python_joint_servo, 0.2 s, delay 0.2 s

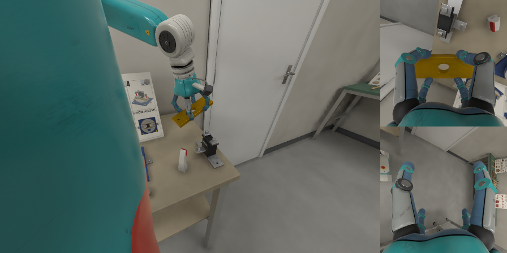R joints 1 63 43 134 -78 90 -101, 330 -371 432, 57 50 -66, 73 -67 13, 126, tips 0 -73 123, 72 0 123, 0 72 123, -72 0 123. L joints 21 93 -43 136 -124 68 -67, 331 419 181, 29 12 -95, -56 -78 -27, 69, tips 0 40 122, 40 0 123, 0 -42 123, -42 0 123. Torso joints 605. Base. Head 60 33. Camera 121 77 369, 42 72 -54, 86 -51 0
right.servo_j([0.022, 1.107, 0.746, 2.344, -1.367, 1.577, -1.771])
right.gripper.move(0.126)
right.move_thumb(0.000, -0.073, 0.123)
right.move_index(0.072, 0.000, 0.123)
right.move_middle(0.000, 0.072, 0.123)
right.move_ring(-0.072, 0.000, 0.123)
left.servo_j([0.360, 1.621, -0.744, 2.374, -2.156, 1.185, -1.178])
left.gripper.move(0.069)
left.move_thumb(0.000, 0.040, 0.122)
left.move_index(0.040, 0.000, 0.123)
left.move_middle(0.000, -0.042, 0.123)
left.move_ring(-0.042, 0.000, 0.123)
torso.move(0.605)
base.move(0.000, 0.000, 0.000)
head.move(1.041, 0.574)

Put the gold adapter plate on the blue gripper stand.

right.servo_j([0.021, 1.106, 0.750, 2.348, -1.365, 1.577, -1.768])
left.servo_j([0.356, 1.630, -0.742, 2.376, -2.153, 1.177, -1.177])
left.gripper.move(0.054)
left.move_thumb(0.000, 0.007, 0.109)
left.move_index(-0.006, 0.001, 0.100)
left.move_middle(-0.002, 0.005, 0.101)
left.move_ring(0.005, 0.000, 0.099)
base.move(-0.013, -0.004, 0.067)
head.move(1.038, 0.574)
